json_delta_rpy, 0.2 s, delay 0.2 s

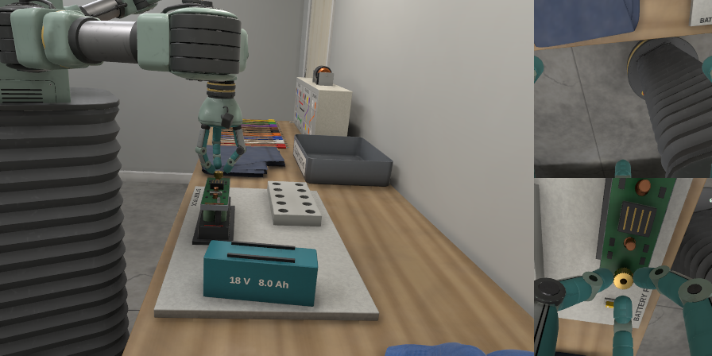R 383 -265 126, 0 0 -100, -73 68 0, 22, tips 0 -19 147, 17 10 147, -17 9 147. L 441 103 330, 0 0 -100, 0 -100 0, 142, tips 0 82 147, 71 -41 147, -71 -41 147. Base. Camera 60 -1074 379, 46 83 -30, 88 -47 6

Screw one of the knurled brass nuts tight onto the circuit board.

{"right": {"position": {"x": 0.8, "y": -0.1, "z": -0.7}, "rotation": {"roll": 0.0, "pitch": 0.1, "yaw": 25.3}}}
